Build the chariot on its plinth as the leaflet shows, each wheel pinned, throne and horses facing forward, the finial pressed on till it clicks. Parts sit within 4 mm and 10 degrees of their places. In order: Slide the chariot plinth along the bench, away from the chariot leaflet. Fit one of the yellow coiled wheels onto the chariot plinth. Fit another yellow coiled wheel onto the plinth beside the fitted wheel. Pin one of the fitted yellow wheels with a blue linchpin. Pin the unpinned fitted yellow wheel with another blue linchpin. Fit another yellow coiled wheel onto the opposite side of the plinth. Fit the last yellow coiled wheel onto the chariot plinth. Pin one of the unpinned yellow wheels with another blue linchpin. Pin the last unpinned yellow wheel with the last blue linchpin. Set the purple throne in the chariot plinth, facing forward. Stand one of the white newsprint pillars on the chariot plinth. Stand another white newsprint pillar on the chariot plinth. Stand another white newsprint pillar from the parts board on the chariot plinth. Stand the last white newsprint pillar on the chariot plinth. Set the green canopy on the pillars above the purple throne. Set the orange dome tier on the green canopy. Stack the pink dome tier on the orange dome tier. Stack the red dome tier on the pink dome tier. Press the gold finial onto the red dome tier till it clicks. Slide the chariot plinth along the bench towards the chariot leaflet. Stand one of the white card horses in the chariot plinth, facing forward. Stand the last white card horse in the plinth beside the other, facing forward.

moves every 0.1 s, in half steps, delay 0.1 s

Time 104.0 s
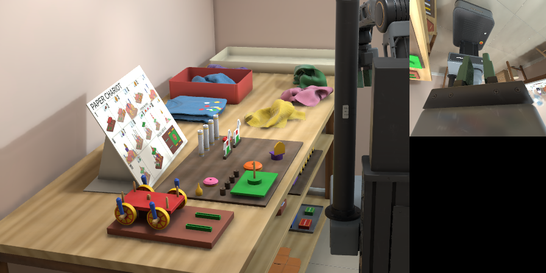C521 R613657757508597475595500532022e618588687

B501499517
B503500525
B503500533
R497500500 B504500539
B504500546
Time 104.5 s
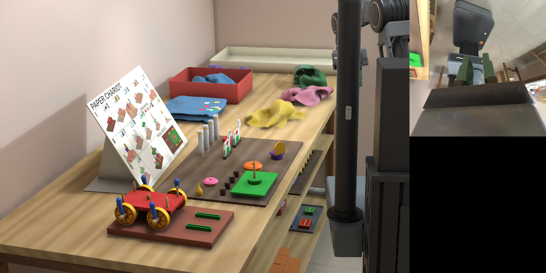C521 R602657757511597476591500541022e613588688

B505500552
B506500558
B507500563
R500500500 B507500569
B507500574
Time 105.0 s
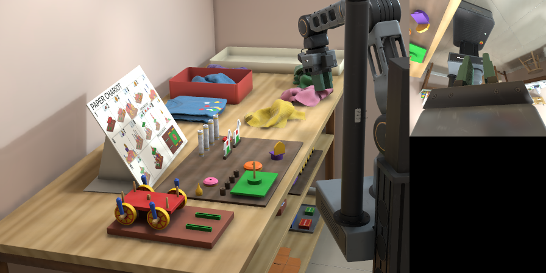C521 R576657753515597479580500560022e603588689

B507500577
B508500581
B508500583
B509500587
R498500499 B509500588
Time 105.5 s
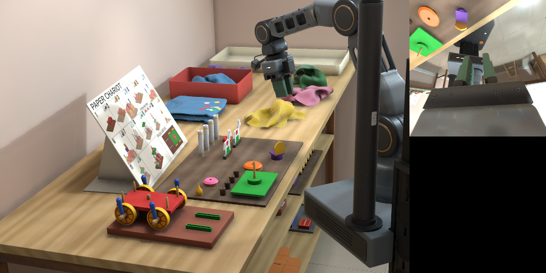C521 R548657742520597484562500579022e592588687

B509500588
B508500588
B508500587
B509500586
B509500583
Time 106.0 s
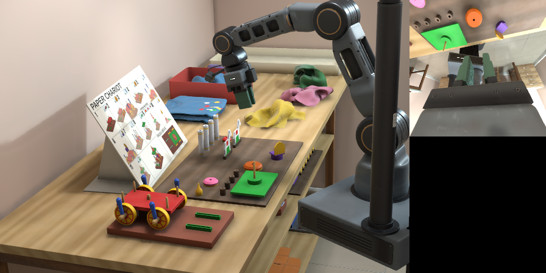C521 R517657716525597492531500595022e576588679

B508500580
B508500577
B508500573
B507500568
R502500501 B506500563
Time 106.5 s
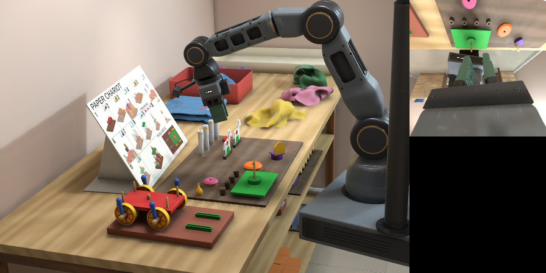C521 R500658690526597499505500600022e567588669

B506500556
B505500549
B504500542
B504500535
B504500528
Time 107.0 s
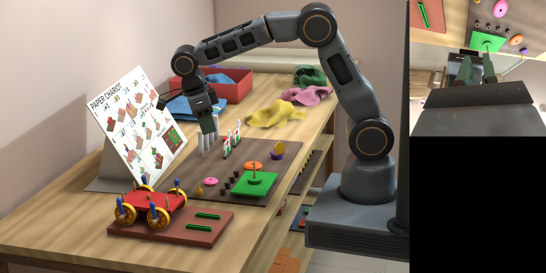C521 R493657671526597503487500599022e562588662

R499500502 B503500520
B501500512
R500500503
R500500503
hold
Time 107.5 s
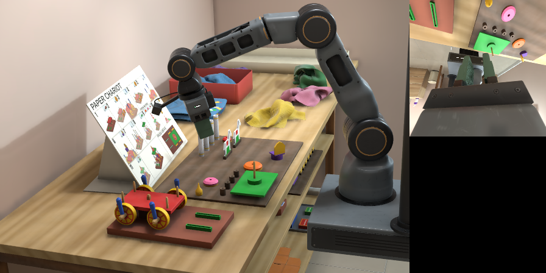C521 R492657666526597504483500599022e562588661

hold
hold
R509506515500498500532 B500500500
R519512531
R530516545497496500500
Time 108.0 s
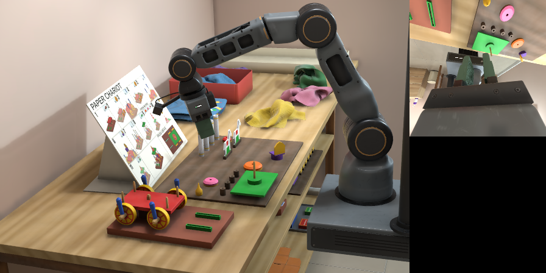C521 R494659670526597504482500598022e563587662

R538520557497494500500
R547528572499492502500
R555532581499490502500
R561534586499490502500
R563534587499492502500
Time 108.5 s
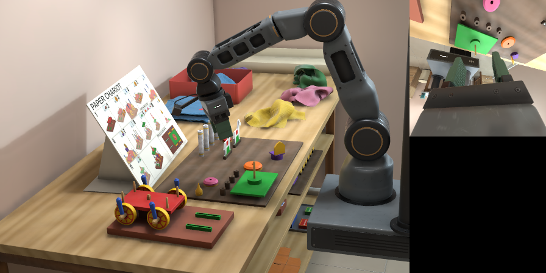C521 R507666689524597504475502597054e570585666

R563534587499492502500
R564534586499490502500
R565536584500490503500
R567536586500490503500
R568536584500490503500
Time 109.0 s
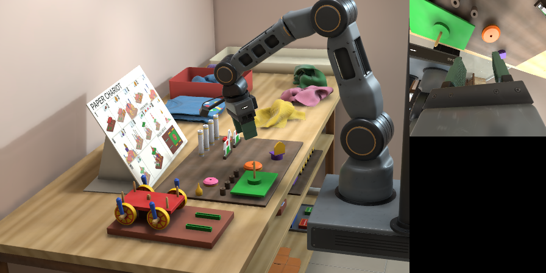C521 R524676712521598504467503594054e576584671

R568536581500490503500
R566534577502490504500
R561534571502492504500
R554532560503492503500
R543526548503492503500
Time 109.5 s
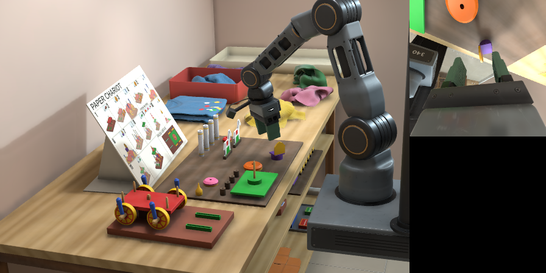C521 R541685732517598506459502591054e578585678

R529520534503494503500
R519516524502496501500
hold
hold
R500498500
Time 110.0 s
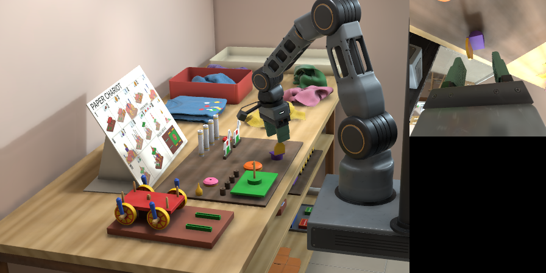C521 R545688737516598507456500590054e578586681

hold
hold
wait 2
R497514500500496500500
R497528500500494500500
R497540500
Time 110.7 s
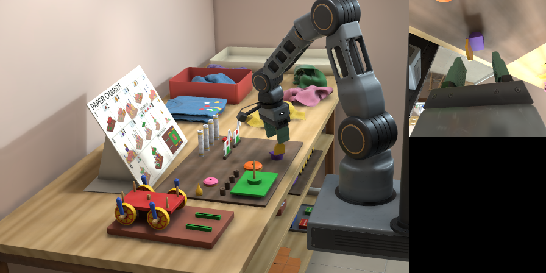C521 R545691737516598508454500589054e577586683

R498548499
R500548500
R500540500
R500530500
R500522500
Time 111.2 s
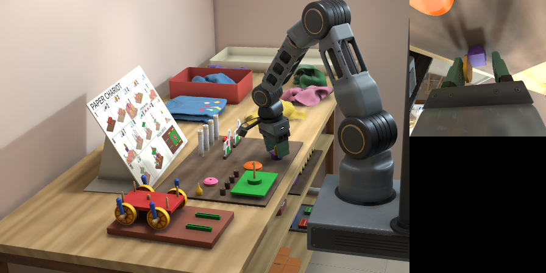C521 R545702737516598508454500589054e572590688

R500512500
hold
hold
R500498500499498502479
hold
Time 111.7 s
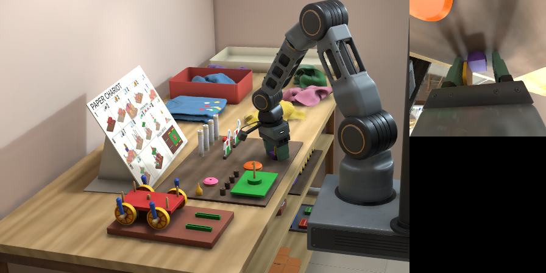C521 R545704737515599508453500588054e572590689

R500500500500500500500
hold
hold
R500500500500500500496
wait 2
R500488500
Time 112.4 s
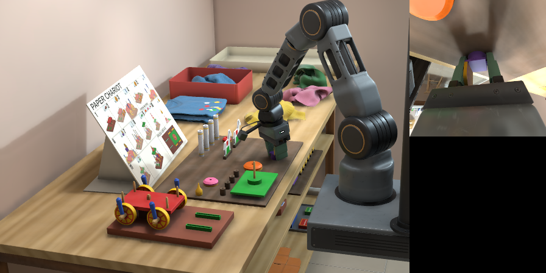C521 R545704737515599508453500588035e572590689

R500476500500502500500
R497472500502506501500
R492476501502512501500
R478482498503520503500
R463486495505528504500
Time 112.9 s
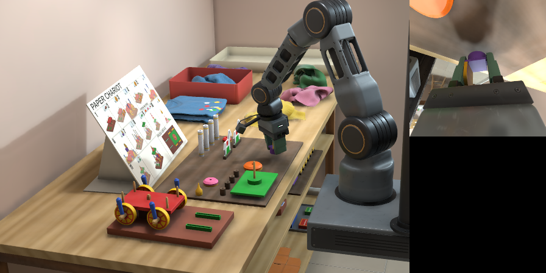C521 R543698737515599508461499592035e573589686

R445486491505532507500
R433484487505534509500
R429482483506536512500
R427482482506536512500
R430482479504536511500
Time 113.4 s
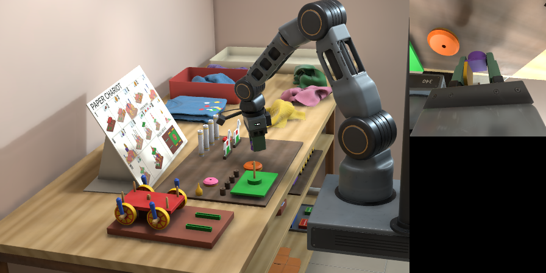C521 R526693733510599509493492599035e569589684

R432482476504536511500
R435486472502536510500
R434492470500536510500
R436498468498536509500
R436502468499536507500
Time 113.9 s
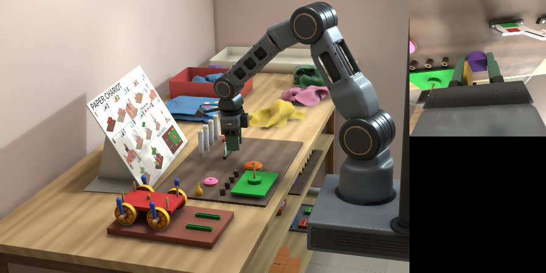C521 R508691725504600508527491596035e563591682

R437504464498536506500
R439506461498536506500
R443502456496536507500
R444500452495536506500
R446498449496536505500
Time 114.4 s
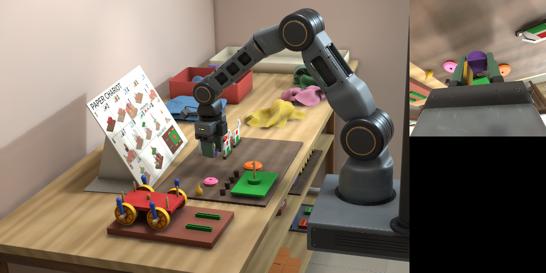C521 R492691714502600505557495582035e555595680

R448496447496538505500
R447494444495538506500
R447492444495536506500
R447488441495536506500
R448486440493536505500
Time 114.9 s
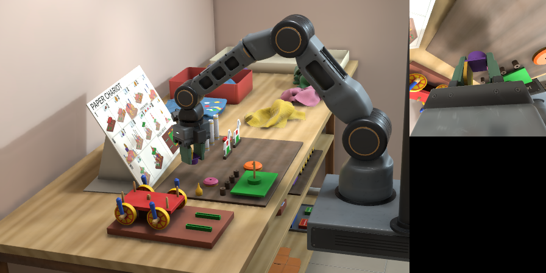C521 R478690699498600501582501558035e549597675

R450482438492536506500
R451478437492536506500
R455472432492536506500
R459470430492536506500
R466466428492536506500
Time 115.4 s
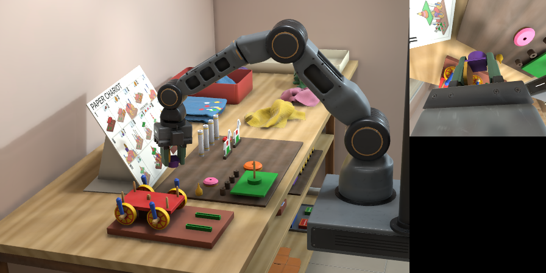C521 R465683681493600496596508527035e546599669

R471462425491536505500
R473464419489536501500
R473470413487536500500
R473484406488536498500
R476496406488534496500
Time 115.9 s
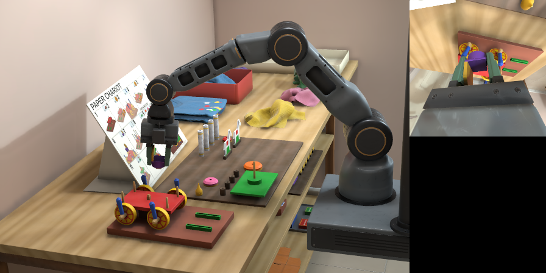C521 R458675659489599490599510493035e544599661

R480512417488532493500
R484524431488528493500
R488526449492524494500
R491522464495518493500
R493518477497512495500
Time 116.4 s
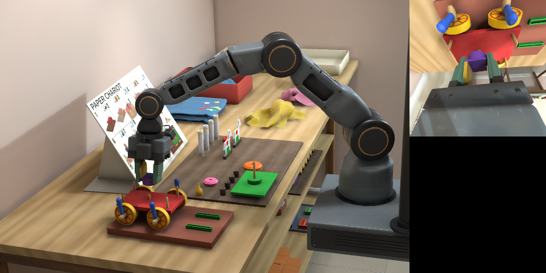C521 R454680642493599485595502469035e539605655

R496512486497508497500
R498506493
R500500500500502500500
hold
hold
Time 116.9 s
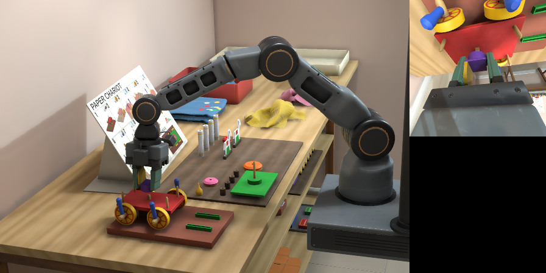C521 R454682640494598484594500465035e538606655

R500500500
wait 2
R501510498
R501520498
R501522498500500497500
R500516500
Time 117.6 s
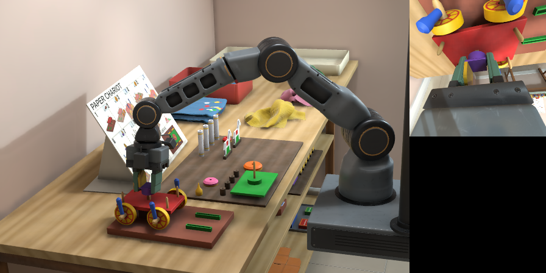C521 R454685639494599484594500465035e537607654

R500512500
R500512500
R500514500
R500514500
R500508500
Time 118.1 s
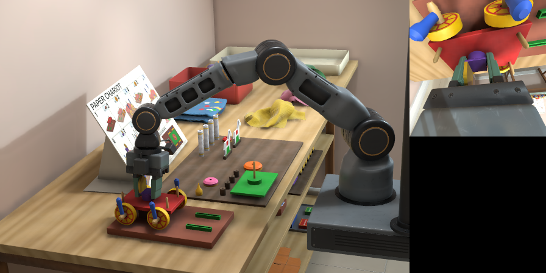C521 R454689639495599484594499465035e536608654

hold
hold
hold
hold
hold
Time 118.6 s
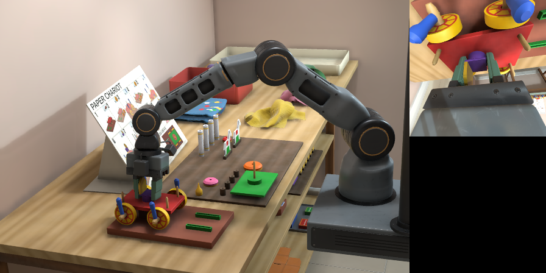C521 R454689639495599484594499465035e535608654

hold
R500500500500500500510
hold
hold
hold
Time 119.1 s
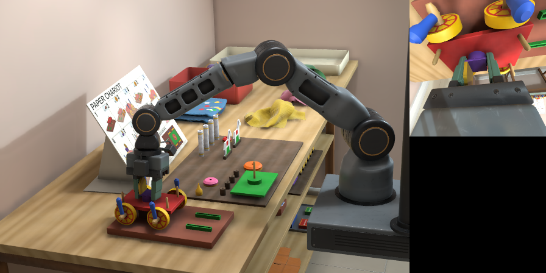C521 R454689639495599484594499465036e535608654

hold
hold
hold
hold
R500484500
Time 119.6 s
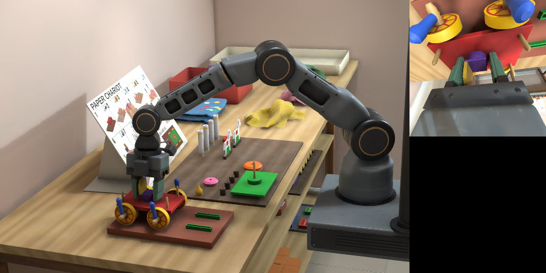C521 R454689639495599484594499465045e535608654

R500466500
R500450500
R500446503502500501500
R495442516503498503500
R491446536505498504496
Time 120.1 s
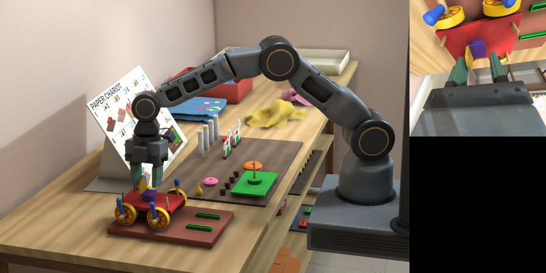C521 R454676640494599485594501465045e539605655

R493466569506496502500
R498488597507496501500
R503506611508496499500
R503514613508496499500
R503518613510496498496
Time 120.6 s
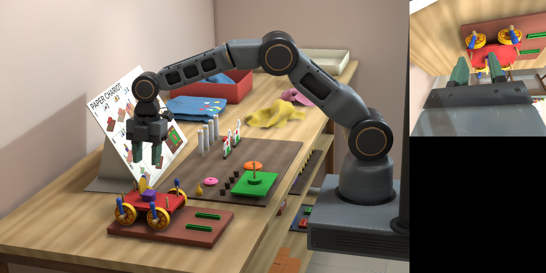C521 R453673665494599491595503469041e539604664

R501520612511496499500
R504518612510496500496
R507516612510496500500
R511512613510498500500
R515510611510498500500
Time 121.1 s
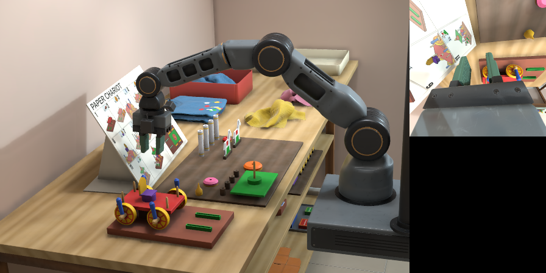C521 R454678695494600499596505472033e537608675

R520506612510498500500
R525504611511498499500
R531502611511498499500
R535498609511498499500
R539496607510498498500
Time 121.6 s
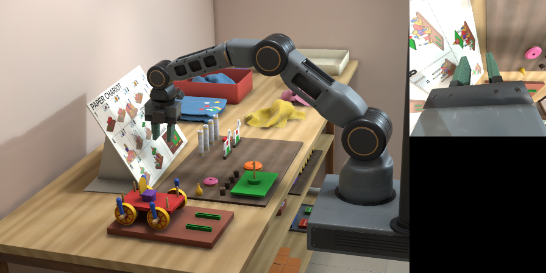C521 R461679725494599508597508475033e539611686

R545496604510498498500
R549496602511498496500
R553494600511496496500
R557494598509496495500
R561494596509498495500
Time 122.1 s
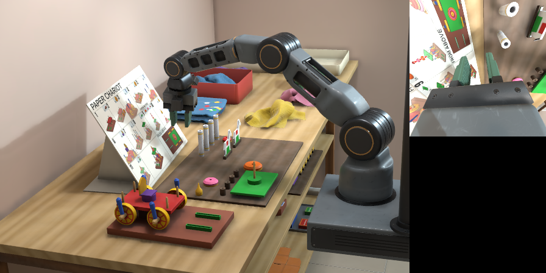C521 R474678752497599517597507478033e544612696

R563496593509498495500
R566500590509496492500
R567502586508496494500
R562504579508498494500
R552506566507498495500
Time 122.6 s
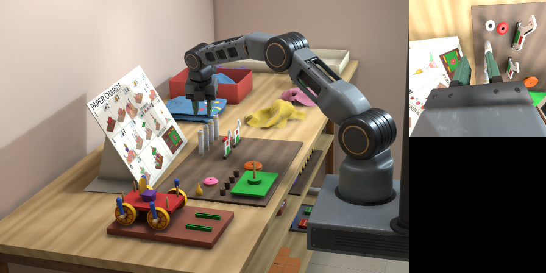C521 R491678776502597524598503481033e550614705

R539508553505496494500
R528508538
R519508524503498497500
R511502512
hold
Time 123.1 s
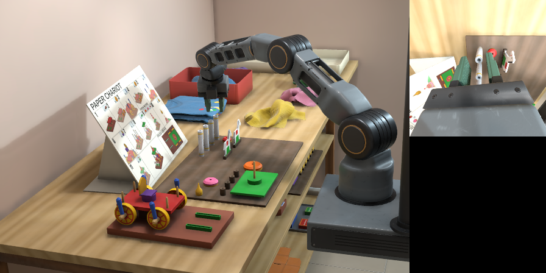C521 R499679785504596527599500484033e552617709

R499500502
hold
hold
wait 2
R498516496
R497530495
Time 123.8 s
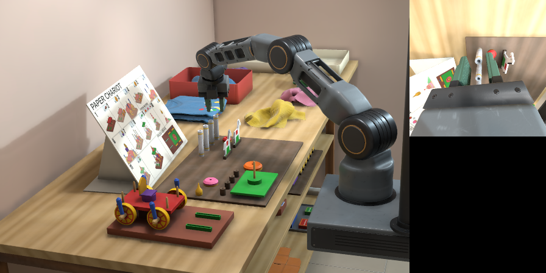C521 R498680785504596527599500484033e552617709

R497542497
R500544500
R500540500
R500528500
R500514500
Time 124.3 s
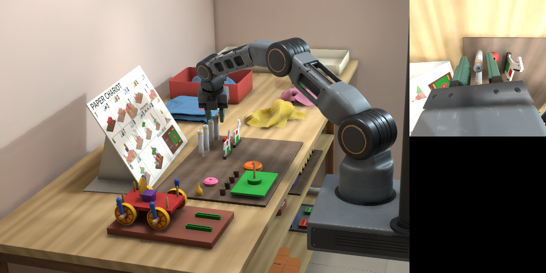C521 R498690784505596527599500484033e551620710

R500504500
hold
R500500500500500500480
hold
hold
hold
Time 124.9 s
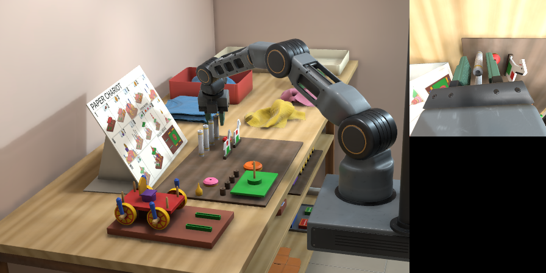C521 R498691784505596527599500484027e550620710

hold
R500500500500500500496
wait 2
R500488500
R500476500
R500462500
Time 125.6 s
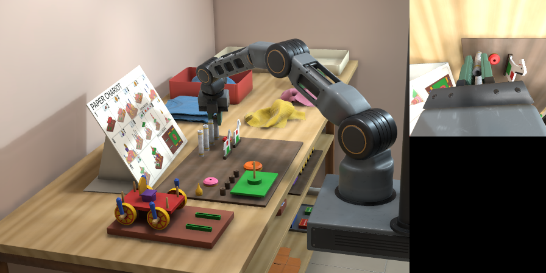C521 R498690785505596527599500484015e551619710

R496456499
R476452491503494503500
R451458481508486506500
R431464462509484505500
R420470443505484504500
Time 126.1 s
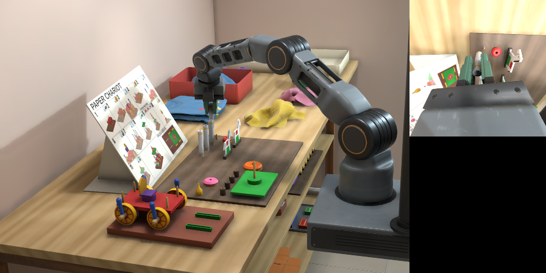C521 R491679782500595530599503490015e549616706

R420474427502484501500
R425478421500482500500
R431480417498482499500
R434480413497482500500
R437480410497482500500
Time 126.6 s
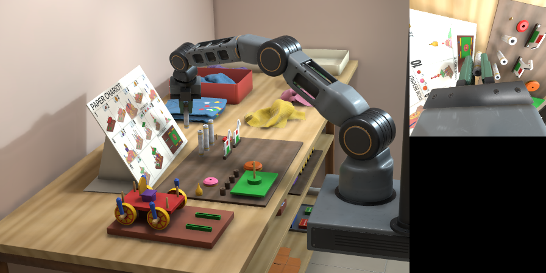C521 R471672761495595531600503506015e542615696

R440482409500482500500
R444482408500480500500
R448482406500480500500
R450482403497480500500
R452486401498480499500
